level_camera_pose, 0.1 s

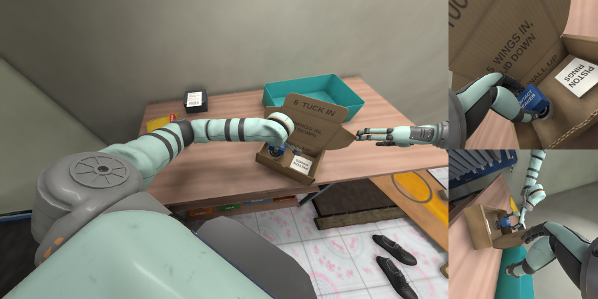R 416 386 279, -20 84 50, -94 -31 16, 60, tips 13 3 104, 18 75 106, 4 76 105. L 183 489 349, 0 100 0, -54 0 -84, 37, tips 13 -12 105, 17 -62 105, 3 -62 106. Base. Head 33 50. Camera 1365, -5 82 57, 100 7 0
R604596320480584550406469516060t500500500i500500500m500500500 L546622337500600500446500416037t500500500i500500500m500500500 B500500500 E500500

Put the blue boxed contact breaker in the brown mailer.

Ri500501500 L545629337500600500445500416022t501480496i500512497m500508498
